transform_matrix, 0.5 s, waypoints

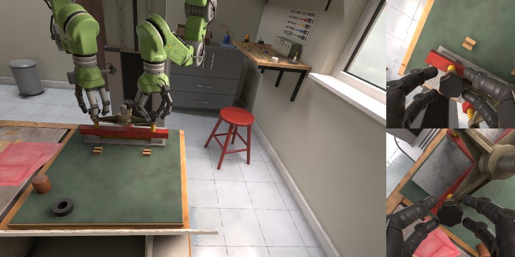R 274 -86 135, 0 0 -100, 71 71 0, 34, tips 19 -25 147, 18 25 146, -18 25 146, -18 -25 147. L 274 104 135, 0 0 -100, 46 -89 0, 35, tips 19 25 147, 18 -26 146, -18 -25 147, -18 25 147. Base. Camera 872 153 487, -82 13 -55, 7 99 12
right matrix: -0.706 0.709 0.001 0.274 0.709 0.706 0.003 -0.086 0.002 0.003 -1.000 0.135; gripper: 0.034; thumb: 0.019 -0.025 0.147; index: 0.018 0.025 0.146; middle: -0.018 0.025 0.146; ring: -0.018 -0.025 0.147
left matrix: 0.888 0.461 0.003 0.274 0.461 -0.888 0.002 0.104 0.003 -0.001 -1.000 0.135; gripper: 0.035; thumb: 0.019 0.025 0.147; index: 0.018 -0.026 0.146; middle: -0.018 -0.025 0.147; ring: -0.018 0.025 0.147
base: 0.000 0.000 0.000

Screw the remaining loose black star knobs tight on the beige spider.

right matrix: -0.949 -0.315 0.002 0.274 -0.315 0.949 0.003 -0.087 -0.002 0.002 -1.000 0.137; gripper: 0.035; middle: -0.018 0.025 0.147
left matrix: -0.023 1.000 0.003 0.274 1.000 0.023 0.004 0.104 0.003 0.003 -1.000 0.135; thumb: 0.018 0.026 0.147; index: 0.018 -0.025 0.146; middle: -0.018 -0.026 0.147
